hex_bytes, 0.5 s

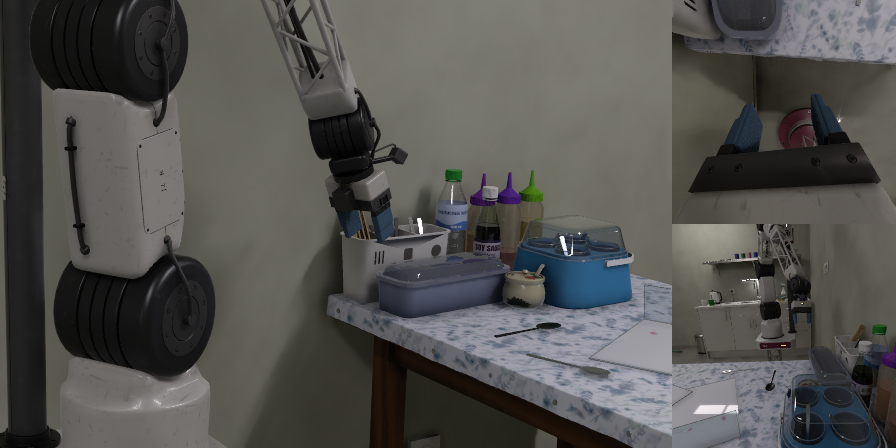R 69 376 1882, 28 93 23, 74 -6 -67, 62. Camera 558, 1 19 98, 100 -4 0

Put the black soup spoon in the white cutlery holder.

ADEBE0AB27E08CC91AAF9
